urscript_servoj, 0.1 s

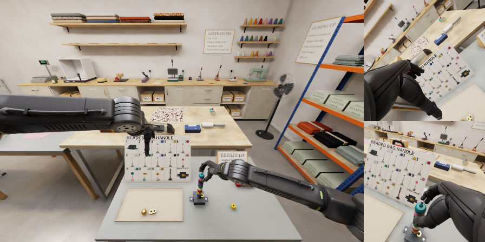R joints 60 55 -79 116 42 -45 82, 509 -109 220, -1 50 -86, 100 1 0, 38, tips 13 14 104, 20 65 105, 5 65 105, -9 34 55, -18 33 50. L joints 127 40 -113 118 78 -70 80, 502 112 424, 0 0 -100, -100 0 0, 81, tips 13 10 103, 18 -89 104, 3 -90 105, -11 -90 102, -24 -88 86. Torso joints 821. Base. Camera 144 -2 735, 86 -2 -51, -2 -100 0
servoj([1.0405, 0.9670, -1.3808, 2.0292, 0.7285, -0.7770, 1.4345]) # right
rq_move(135) # right
set_thumb([0.013, 0.014, 0.104]) # right
set_index([0.020, 0.065, 0.105]) # right
set_middle([0.005, 0.065, 0.105]) # right
set_ring([-0.009, 0.034, 0.055]) # right
set_little([-0.018, 0.033, 0.050]) # right
servoj([2.2163, 0.6996, -1.9791, 2.0648, 1.3679, -1.2143, 1.4024]) # left
rq_move(0) # left
set_thumb([0.013, 0.010, 0.103]) # left
set_index([0.018, -0.089, 0.104]) # left
set_middle([0.003, -0.090, 0.105]) # left
set_ring([-0.011, -0.090, 0.102]) # left
set_little([-0.024, -0.088, 0.086]) # left
set_torso([0.821])
set_base([0.000, 0.000, 0.0000])

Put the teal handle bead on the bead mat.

rq_move(160) # right
set_thumb([0.013, 0.020, 0.104]) # right
set_index([0.020, 0.060, 0.105]) # right
set_middle([0.005, 0.059, 0.105]) # right
